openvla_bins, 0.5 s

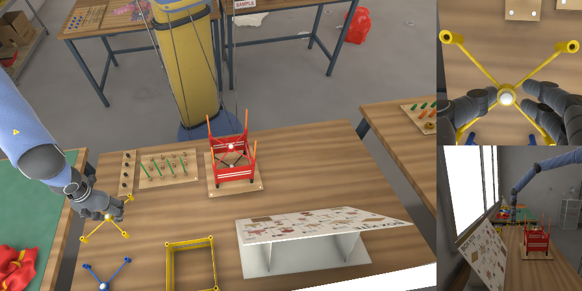R -389 251 828, 6 60 80, 99 -12 2, 30, tips 0 -26 176, 15 26 178, -15 27 178. Base. Camera 869, -7 -60 -80

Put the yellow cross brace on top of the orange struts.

186 65 93 128 128 128 26 128 128 128 128 128 128 128 128 128 128 128 128
